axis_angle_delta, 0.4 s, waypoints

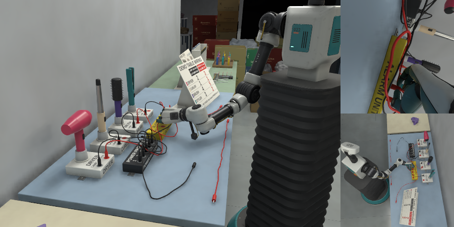R 454 -436 853, -29 -88 -37, 94 -33 4, 2, tips 17 34 105, 18 60 107, 6 43 71, -10 41 62, -21 40 56. Base. Camera 1232 668 1379, -56 -76 -34, -81 59 0

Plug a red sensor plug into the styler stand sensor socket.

position: -0.7 4.3 7.5; rotation: 0.94 -0.33 -0.12 17.9; gripper: 1.1; thumb: 0.1 -0.6 0.1; index: -0.1 0.6 0.0; middle: 0.0 0.0 0.3; ring: 0.0 -0.1 0.5; little: 0.0 -0.1 0.3
base: 0.0 0.0 0.0
